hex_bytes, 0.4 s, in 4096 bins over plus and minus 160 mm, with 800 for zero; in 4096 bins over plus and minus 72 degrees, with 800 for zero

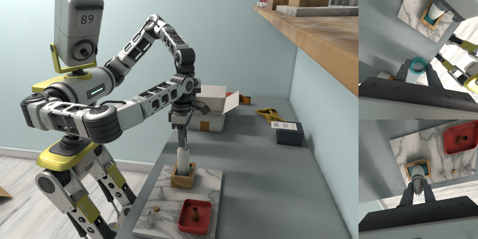R 2 449 812, 0 100 0, -23 0 -97, 24. L 19 393 971, 0 100 0, -100 0 -9, 41. Base. Camera 632, -1 41 91, 100 2 0

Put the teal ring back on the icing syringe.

800801803800800800AC2800800800800800800FD6800800800
